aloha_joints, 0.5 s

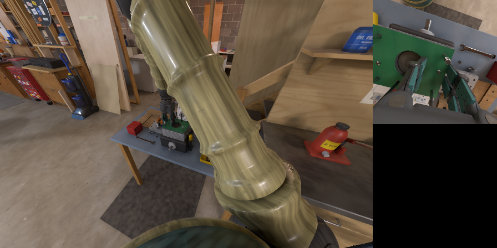R joints 140 -9 -17 103 27 -43 27, 747 -301 182, 0 0 -100, 82 58 0, 45. Torso joints 601. Base. Head -32 38. Camera 123 -46 682, 67 -42 -62, -53 -85 0
[2.442, -0.160, -0.303, 1.789, 0.466, -0.758, 0.464, 0.40, 0.601, 0.000, 0.000, 0.000, -0.560, 0.663]

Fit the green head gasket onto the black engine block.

[2.437, -0.158, -0.301, 1.791, 0.469, -0.749, 0.464, 0.31, 0.601, 0.000, 0.000, 0.000, -0.557, 0.662]
